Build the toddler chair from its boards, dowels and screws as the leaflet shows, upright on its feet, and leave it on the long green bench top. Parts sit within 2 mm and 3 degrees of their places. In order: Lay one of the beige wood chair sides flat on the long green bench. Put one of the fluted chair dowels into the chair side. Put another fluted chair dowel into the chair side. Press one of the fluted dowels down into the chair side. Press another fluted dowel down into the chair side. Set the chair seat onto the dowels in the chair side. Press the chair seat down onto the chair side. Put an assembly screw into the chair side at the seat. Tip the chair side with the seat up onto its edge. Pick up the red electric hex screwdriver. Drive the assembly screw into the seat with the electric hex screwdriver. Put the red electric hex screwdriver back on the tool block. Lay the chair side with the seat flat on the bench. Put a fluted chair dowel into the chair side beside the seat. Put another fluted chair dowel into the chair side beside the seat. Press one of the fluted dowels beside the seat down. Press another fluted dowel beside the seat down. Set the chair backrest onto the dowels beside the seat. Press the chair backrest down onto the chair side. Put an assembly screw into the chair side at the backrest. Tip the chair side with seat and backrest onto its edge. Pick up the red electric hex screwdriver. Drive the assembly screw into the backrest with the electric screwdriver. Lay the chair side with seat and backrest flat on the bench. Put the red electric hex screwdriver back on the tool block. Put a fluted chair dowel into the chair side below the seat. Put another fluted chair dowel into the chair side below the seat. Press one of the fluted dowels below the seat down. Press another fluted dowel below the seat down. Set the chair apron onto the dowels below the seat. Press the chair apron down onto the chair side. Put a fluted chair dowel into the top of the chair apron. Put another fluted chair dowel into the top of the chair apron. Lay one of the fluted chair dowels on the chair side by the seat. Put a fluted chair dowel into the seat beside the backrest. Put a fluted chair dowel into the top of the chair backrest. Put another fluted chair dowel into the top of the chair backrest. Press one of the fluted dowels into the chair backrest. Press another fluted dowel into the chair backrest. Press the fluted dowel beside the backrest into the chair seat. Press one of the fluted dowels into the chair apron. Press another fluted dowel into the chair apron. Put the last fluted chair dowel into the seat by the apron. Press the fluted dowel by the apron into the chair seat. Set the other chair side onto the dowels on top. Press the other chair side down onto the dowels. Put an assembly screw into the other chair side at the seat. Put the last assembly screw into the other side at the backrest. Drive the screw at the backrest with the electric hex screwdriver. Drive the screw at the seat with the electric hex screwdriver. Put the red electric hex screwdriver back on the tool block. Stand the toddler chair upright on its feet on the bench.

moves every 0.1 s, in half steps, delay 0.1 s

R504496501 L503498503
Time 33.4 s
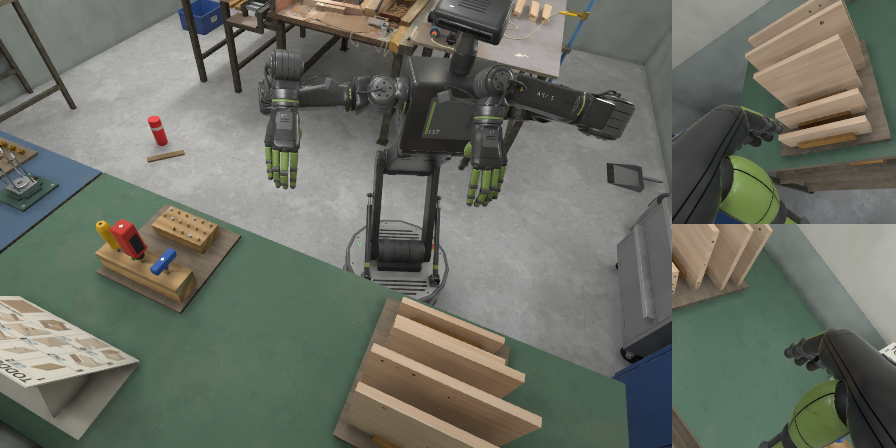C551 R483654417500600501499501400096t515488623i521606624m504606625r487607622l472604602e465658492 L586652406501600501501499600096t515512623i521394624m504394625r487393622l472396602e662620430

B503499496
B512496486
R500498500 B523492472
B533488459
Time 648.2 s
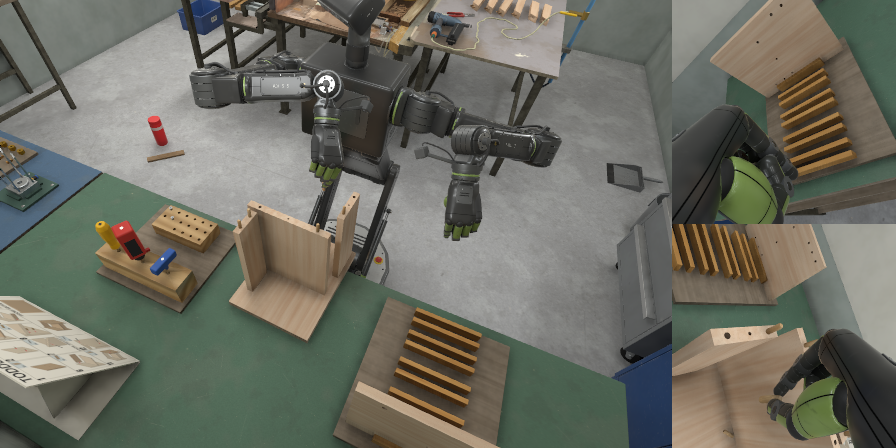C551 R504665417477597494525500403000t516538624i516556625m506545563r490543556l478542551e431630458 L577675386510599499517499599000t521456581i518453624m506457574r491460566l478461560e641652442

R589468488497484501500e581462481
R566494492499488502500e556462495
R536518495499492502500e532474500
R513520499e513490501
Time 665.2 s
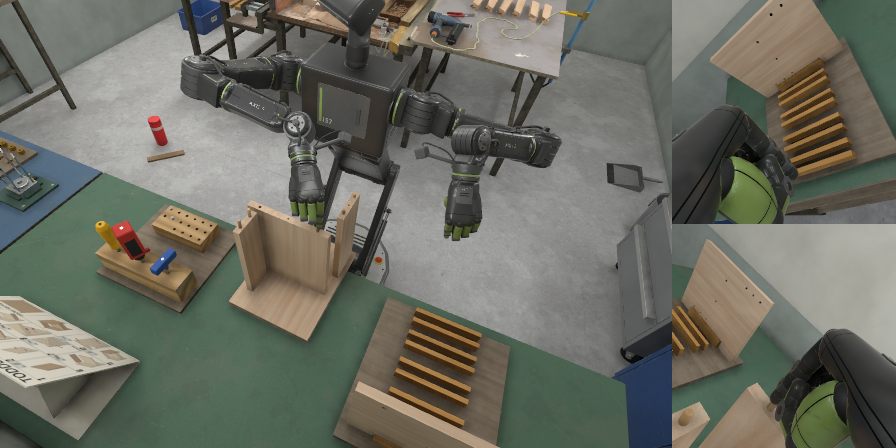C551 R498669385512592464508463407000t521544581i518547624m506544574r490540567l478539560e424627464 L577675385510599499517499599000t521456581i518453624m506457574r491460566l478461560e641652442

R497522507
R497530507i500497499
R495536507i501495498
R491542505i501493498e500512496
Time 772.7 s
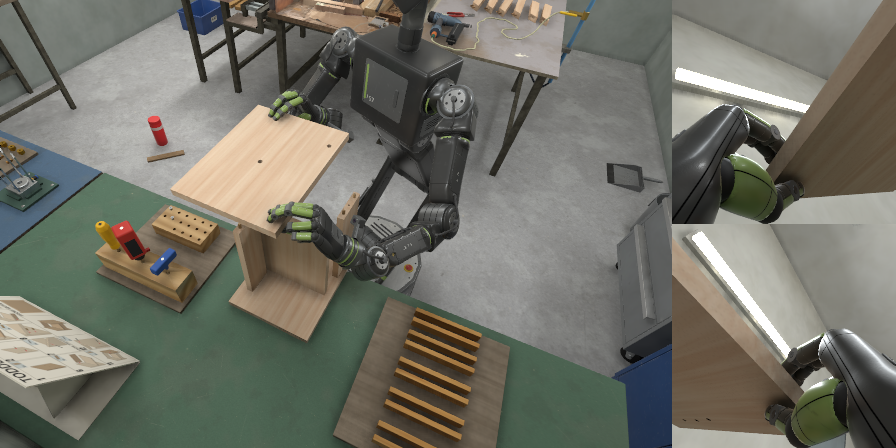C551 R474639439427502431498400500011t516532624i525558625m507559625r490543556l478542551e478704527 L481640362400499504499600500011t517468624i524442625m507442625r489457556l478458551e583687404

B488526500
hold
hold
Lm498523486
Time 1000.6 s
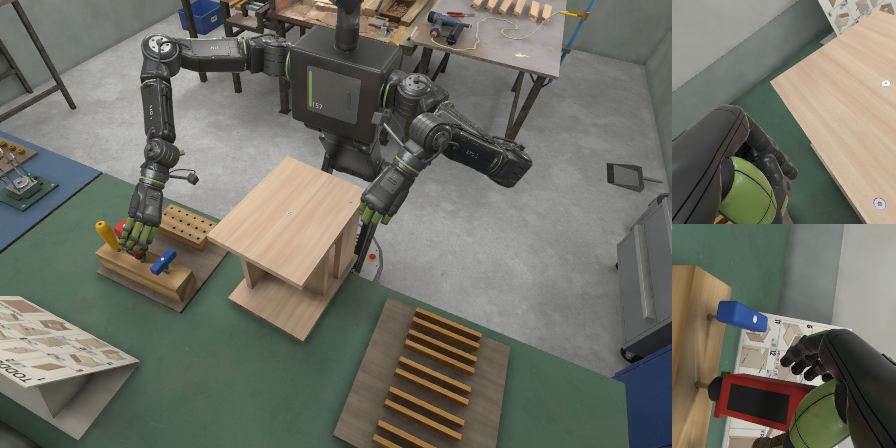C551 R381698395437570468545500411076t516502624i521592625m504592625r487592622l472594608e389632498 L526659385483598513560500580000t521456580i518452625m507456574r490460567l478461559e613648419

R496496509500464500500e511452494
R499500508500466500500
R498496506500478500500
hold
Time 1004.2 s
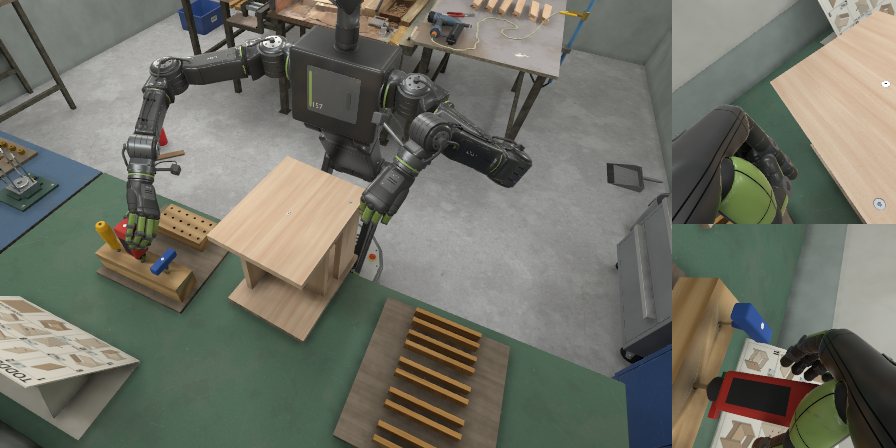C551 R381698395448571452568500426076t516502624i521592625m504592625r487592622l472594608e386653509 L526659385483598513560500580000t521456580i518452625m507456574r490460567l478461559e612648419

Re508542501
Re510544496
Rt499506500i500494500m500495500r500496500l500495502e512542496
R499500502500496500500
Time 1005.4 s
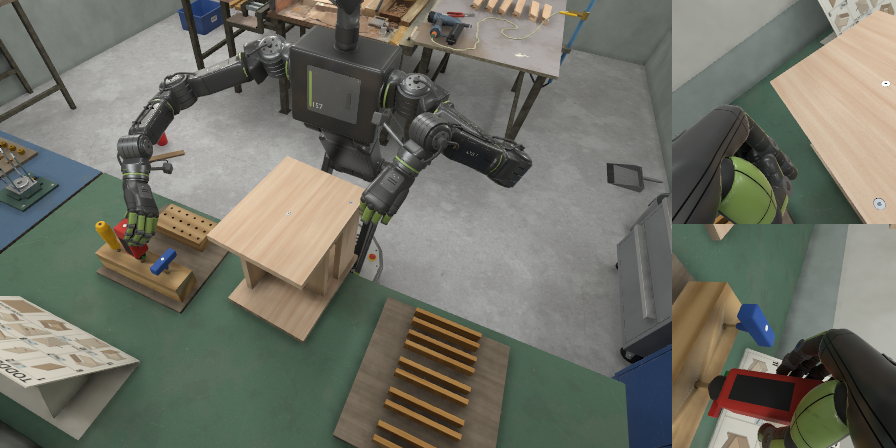C551 R380698395455571446576500436048t515515624i521577625m504578625r487580622l473580609e389666509 L526659385483598513560500580000t521456580i518452625m507456574r490460567l478461559e613648419

R504496500500526500500t500504500i500495500m500495500r500495500l500496500
R505494498500532500500t500499500i500495500m500495500r500495500l500496500
R508494497500534500500i500495500m500501500r500500499l500495500
R508494497498534499500i500495500r500501500l500495500
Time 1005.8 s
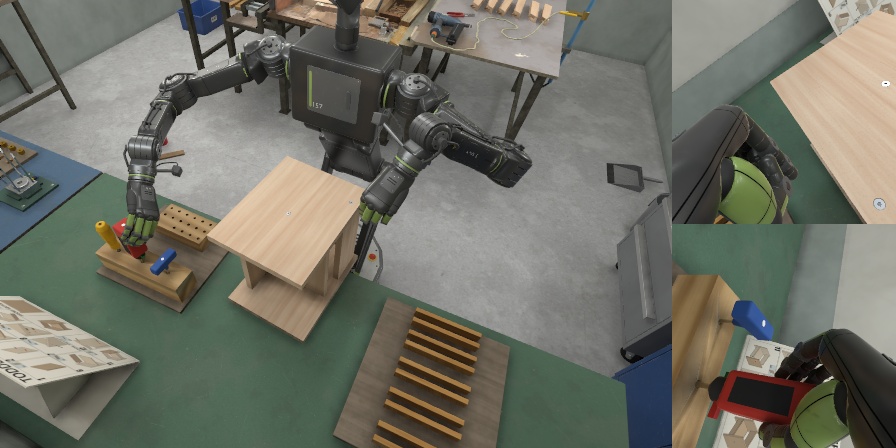C551 R380698395445571456563500423043t515515624i521571625m504574625r487575622l473575609e389666509 L526659385483598513560500580000t521456580i518452625m507456574r490460567l478461559e613648419

R508494497498534499500t500503500i499500500m500499500r500499500l500495500
R505494498500536500500t501510499i500498499m500496499r500499500l500501500
R505494498500536500500t501517498i500494498m500494499r500498500l500500499
R506494496499534502500t501519497i500491498m500495499r500497499l500499500e516510465
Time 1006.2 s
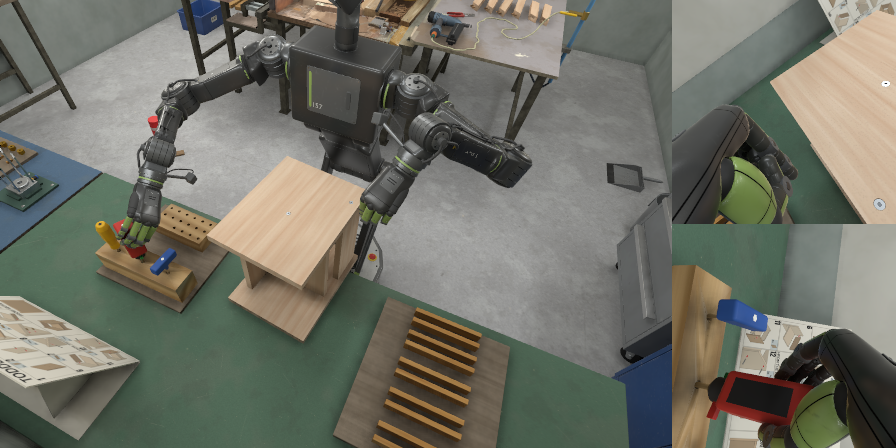C551 R381698395436571472541500409041t515516624i521570625m504573625r487575622l472573609e391669505 L525659385483598513560500580000t521456580i518452625m507456574r490460567l478461559e613648419

R506494496499534502500
R504494495498536499500i499489498m500494499l501497500
R504494495498536499500t500517497
R503494497499534502500
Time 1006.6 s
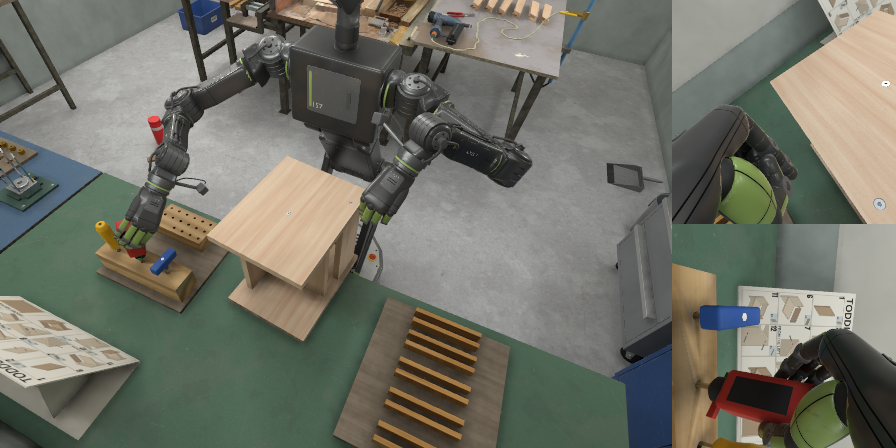C551 R381698394431571489515500401039t516517624i521569625m504572625r487574621l472572609e395672497 L526659385483598513560500580000t521456580i518452625m507456574r490460567l478461559e613648420

R501494496499534502500t499518497
R501494496499534502500
R501494496500534500500
R501494496500536500500
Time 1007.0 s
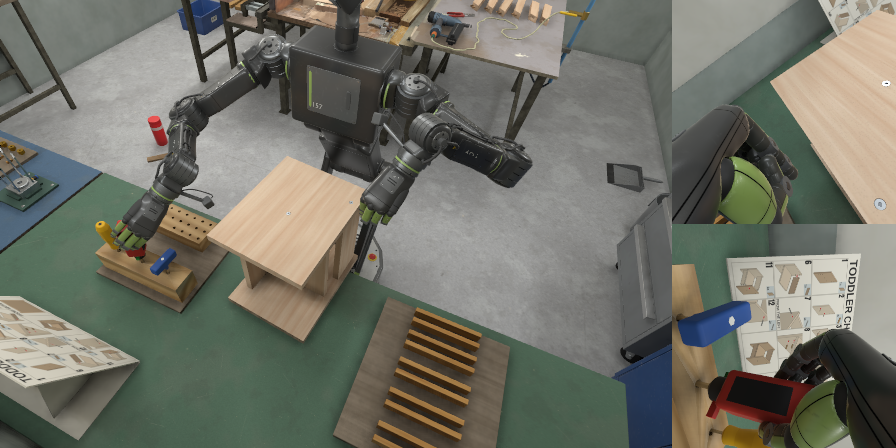C551 R381698393430571507490500401039t516517624i521569626m504572625r487574621l472572609e400674488 L526659385483598513560500580000t521456580i518452625m507456574r490460567l478461559e613648420

R501494496499536502500
R501494496499534502500
R501494498499532502500
R500496500499520502500
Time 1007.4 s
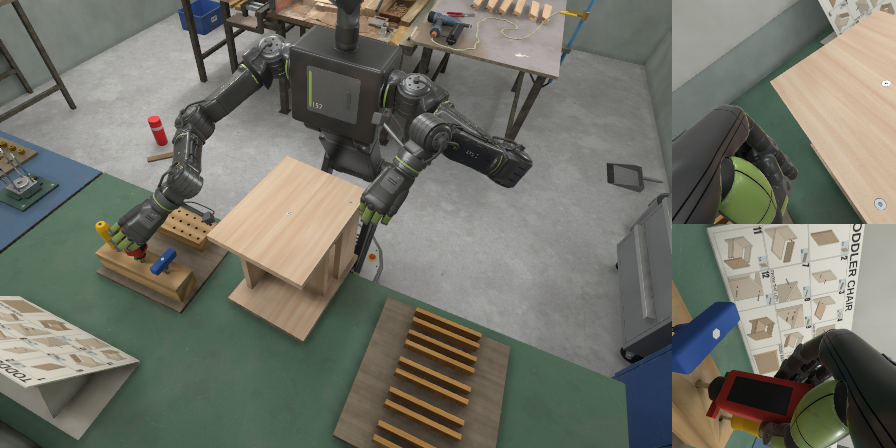C551 R381698393434571525464500407039t516517625i521569626m504572625r487574621l472572609e407673479 L526659385483598513560500580000t521456580i518452625m507456574r490460567l478461559e613648420

R502500501
hold
hold
hold
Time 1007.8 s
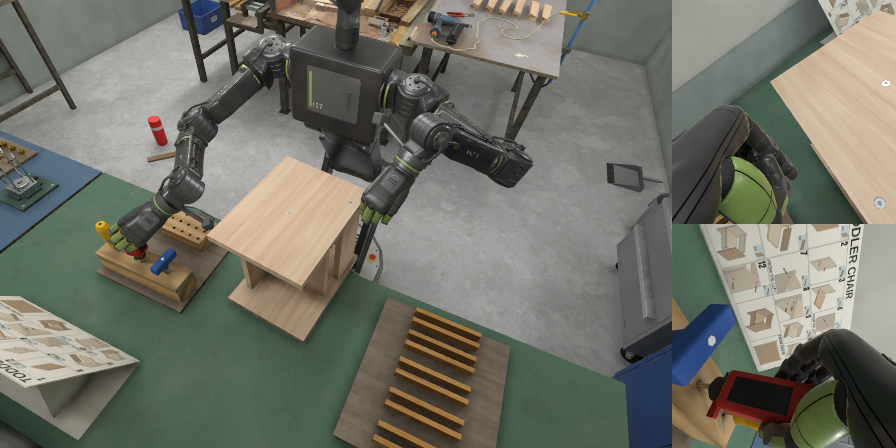C551 R381698393436571529459499409039t515517624i520569626m504572625r487574621l472572609e410673476 L526659385483598513560500580000t521456580i518452625m507456574r490460567l478461559e613648420

R499498502500510500500
R498498499500520500500
R498498499500526500500
R498498499500526500500
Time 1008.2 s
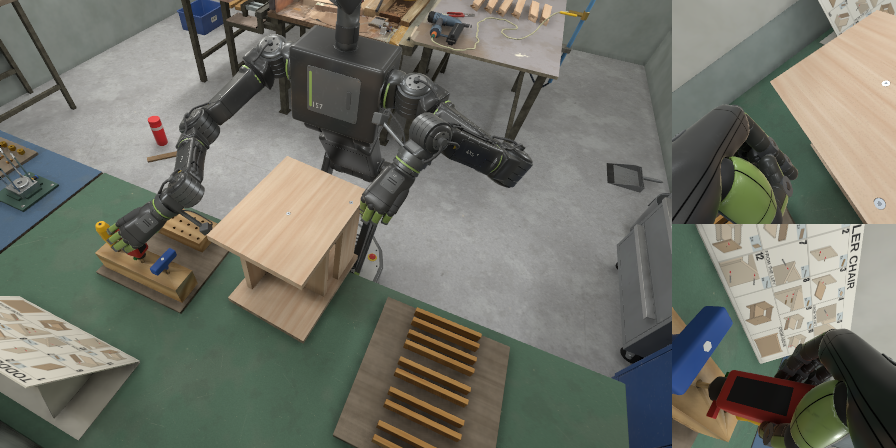C551 R381698392438571533452500412039t515517625i520569626m504572625r487574621l472572609e412672473 L526659385483598513560500580000t521456580i518452625m507456574r490460567l478461559e613648420

R496498499500524500500t498518496
R496498500499522502500t498514498i500493498m500496499r500499500l501499500
R497498503499514502500t500505500i500497500m500499500
R499498504t500499500i500501500m500501500r500501500l500501500
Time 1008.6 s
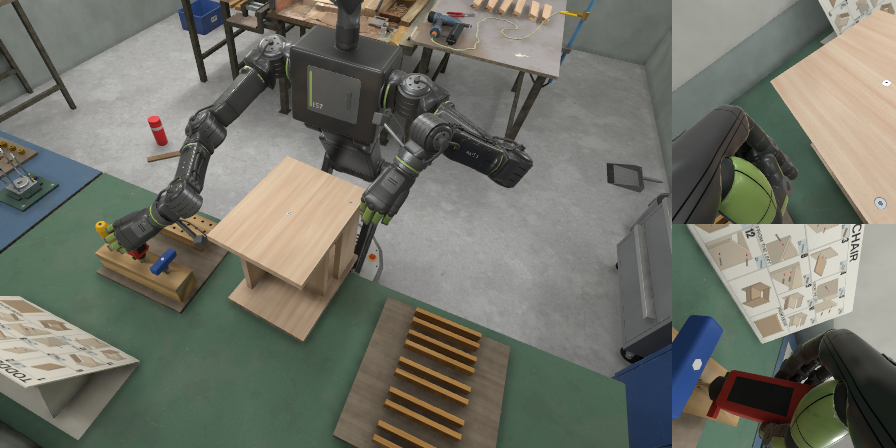C551 R381698392446571545436499423039t515516625i520569625m504572625r487574621l472572609e418669466 L526659385483598513560500580000t521456580i518452625m507456574r490460567l478461559e613648420

Rt500497500i500503500m500503500r500503500l500503500
Rt500496500i500505500m500505500r500506500l500506500
Rt500486499i500520499m500516499r500514500l500518499
Rt500491500i500517500m500513500r500511500l501515499
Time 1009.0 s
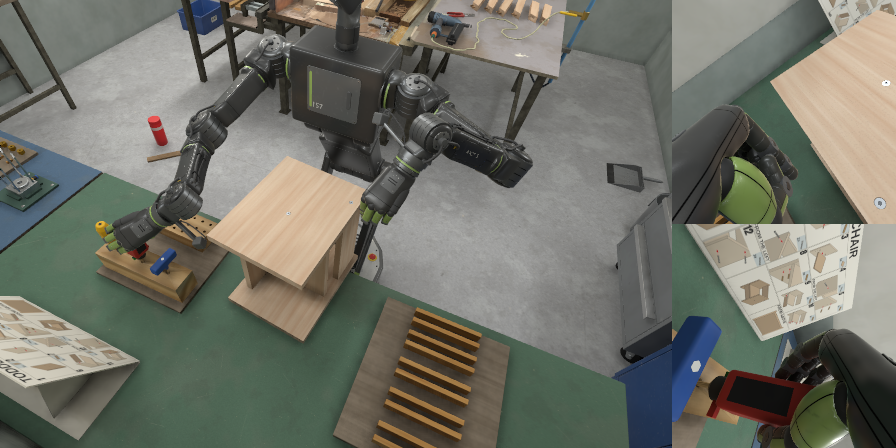C551 R381698392446571545435499424048t515512625i521574626m504577625r487579621l472577609e419669465 L526659385483598513560500580000t521456580i518452625m507456574r490460567l478461559e613648420

Rt500495500i500510500l501509499
Rt500501500
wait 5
R502492501
R514462491
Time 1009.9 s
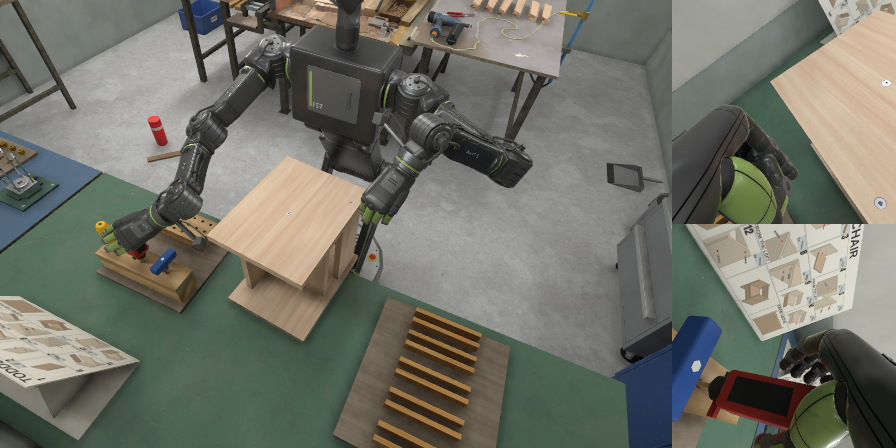C551 R381698392446571545435499424068t515505624i521588626m504588625r487588621l473590609e419669465 L526659385483598513560500580000t521456580i518452625m507456574r490460567l478461559e613648420

R528428479e519452469
R535410473500500500500
R533416477
R521448485
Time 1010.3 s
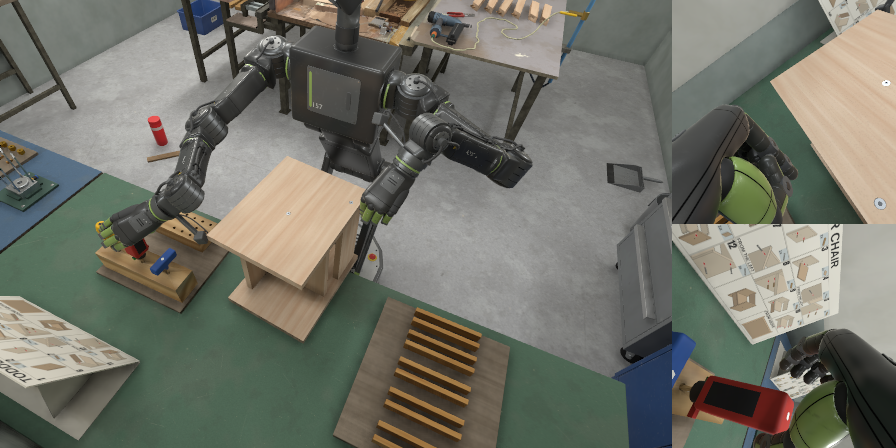C551 R385686388446571546435500424068t515505624i521588626m504588625r487588621l473590609e422661460 L526659385483598513560500580000t521456580i518452625m507456574r490460567l478461559e613648419

R505480498
hold
hold
hold
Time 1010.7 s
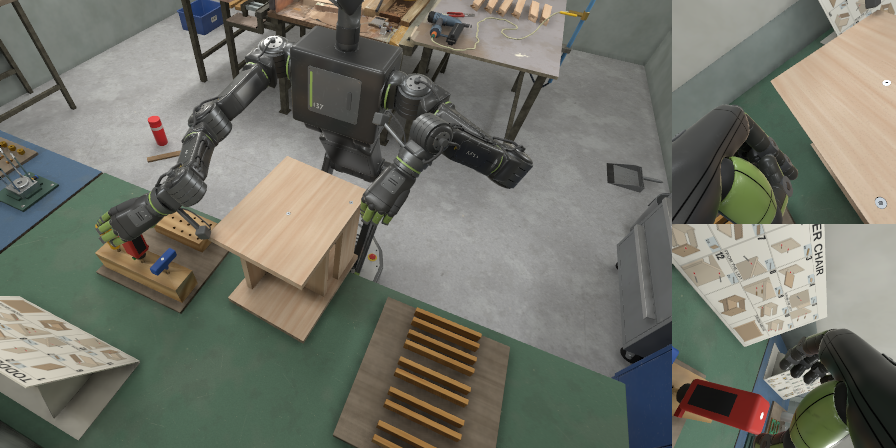C551 R388680386446571546435500424068t515505624i521588626m504588625r487588621l473590609e425656458 L526659385483598513560500580000t521456580i518452625m507456574r490460567l478461559e612648419

hold
R510482530497496492500 L501462503
R518466557493490486500 L499428504
R516460578490488481500 L495430507
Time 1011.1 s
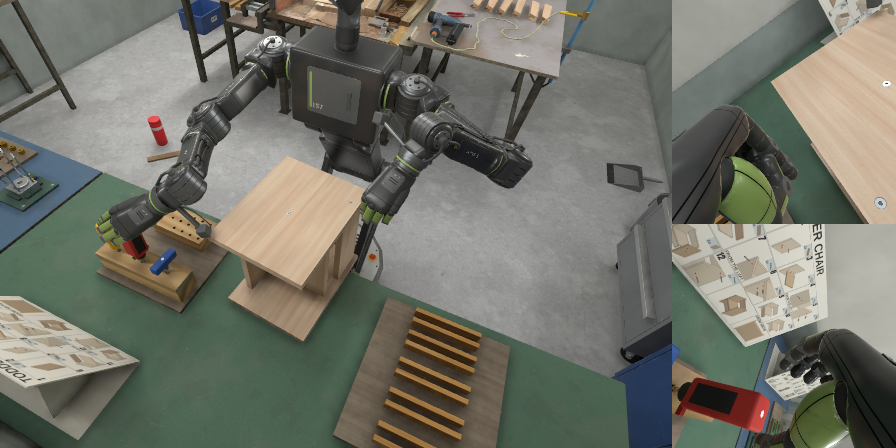C551 R390678387447572544436500423068t515505624i521588626m504588625r487588621l473590609e423657459 L526656384483598513560500580000t521456580i518452625m507456574r490460567l478461559e612648419

R519460587491488479500 L497464507
R524462591490486477500
R529466589488484476500e436500567
R531474590489484474500e424472582
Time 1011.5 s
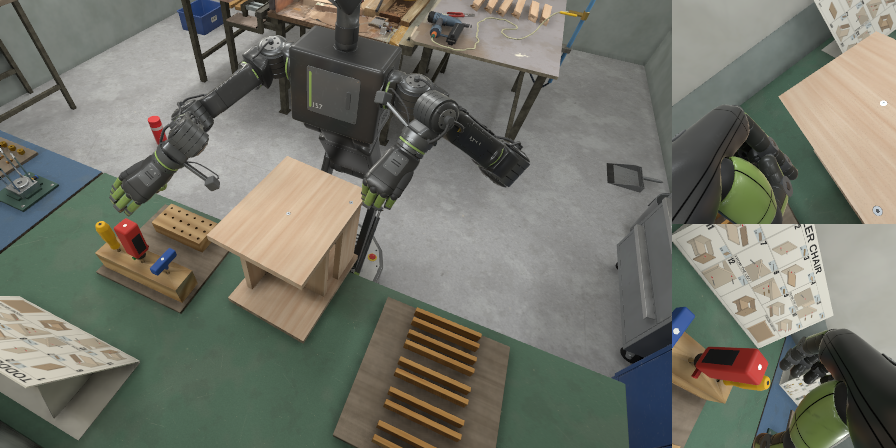C551 R394671404454582533445502416068t515505624i521588626m504588625r487588621l473590609e408664472 L526647385483598513560500580000t521456580i518452625m507456574r490460567l478461559e608645416

R529482594490484472500e431474586
R529488594490484472500e443484587
R528490591490484472500e450482592
R530490592490484472500e451472605 L499498502
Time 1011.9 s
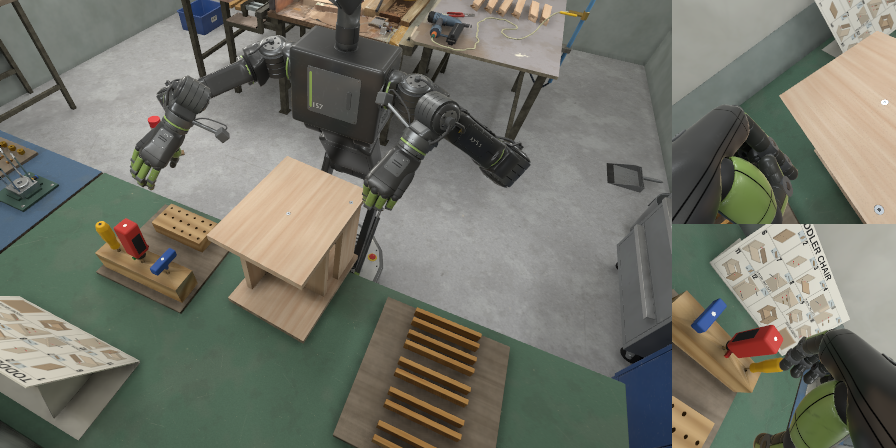C551 R401667422466592519457503410068t515505624i521588626m504588625r487588621l473590609e394659491 L526648385483598513560500580000t521456580i518452625m507456574r490460567l478461559e608645416

R530492592490482472500e457462618
R531492590488482471500e466468628
R533492591488484471500e481476628 Le500496500
R524492574492488477500
